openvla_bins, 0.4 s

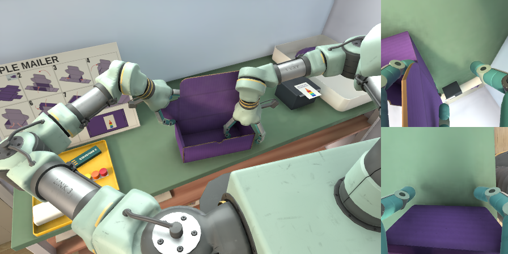R 192 15 871, 9 59 80, -28 79 -55, 97, tips 0 -56 147, 48 28 147, -52 29 145. L -44 -71 812, 51 22 83, -56 -65 51, 89, tips 0 50 147, 47 -27 146, -45 -27 146. Base. Camera 665, 0 -69 -73

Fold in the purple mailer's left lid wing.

128 128 128 128 128 128 205 128 128 128 128 128 128 131 126 129 128 128 128 128 128 128 130 128 128 128 126 129 128 129 129 129 128 128 128
